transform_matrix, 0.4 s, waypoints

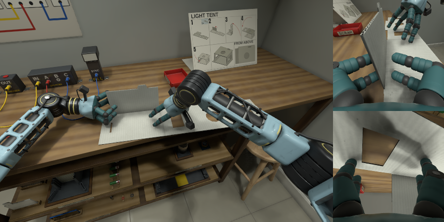R 537 101 25, 38 37 -85, -69 72 0, 112, tips 19 -66 131, 19 66 131, -19 66 131, -19 -66 131. L 507 287 40, 38 -90 -22, -92 -38 -7, 20, tips 19 12 109, 19 -23 110, -19 -19 110, -19 13 109. Base. Head 13 43. Camera 131 19 428, 71 16 -69, 22 -98 0
right matrix: -0.612 -0.692 0.383 0.537 -0.587 0.722 0.366 0.101 -0.530 -0.001 -0.848 0.025; gripper: 0.112; thumb: 0.019 -0.066 0.131; index: 0.019 0.066 0.131; middle: -0.019 0.066 0.131; ring: -0.019 -0.066 0.131
left matrix: 0.024 -0.924 0.381 0.507 -0.230 -0.376 -0.897 0.287 0.973 -0.066 -0.222 0.040; gripper: 0.020; thumb: 0.019 0.012 0.109; index: 0.019 -0.023 0.110; middle: -0.019 -0.019 0.110; ring: -0.019 0.013 0.109
base: 0.000 0.000 0.000
head: 0.220 0.758

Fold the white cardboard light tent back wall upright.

right matrix: -0.613 -0.685 0.395 0.539 -0.585 0.729 0.355 0.101 -0.531 -0.013 -0.847 0.017; gripper: 0.102; thumb: 0.020 -0.064 0.132; index: 0.019 0.057 0.135
left matrix: 0.024 -0.928 0.372 0.510 -0.227 -0.367 -0.902 0.289 0.974 -0.063 -0.220 0.040; gripper: 0.011; thumb: 0.019 0.005 0.109; index: 0.019 -0.021 0.109; middle: -0.019 -0.019 0.109; ring: -0.019 0.005 0.109
